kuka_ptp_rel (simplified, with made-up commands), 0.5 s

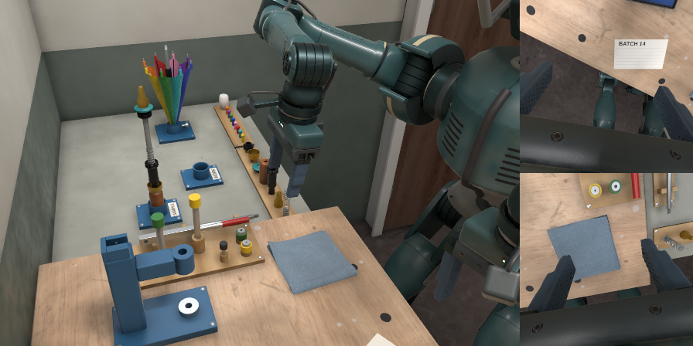R joints 116 43 -98 111 -76 96 -101, 421 -180 980, 9 -10 -99, -22 -97 8, 72. L joints 126 46 -107 98 -64 97 -130, 443 224 1030, 0 0 -100, 0 -100 0, 110. Torso joints 287. Base. Camera 824 343 1440, -46 -68 -57, -83 55 1

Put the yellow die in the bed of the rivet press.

R: PTP_REL {A1 -0.66, A2 -6.44, A3 -5.11, A4 -0.83, A5 -8.45, A6 1.14, A7 21.45}
R: GRIP(35.9)
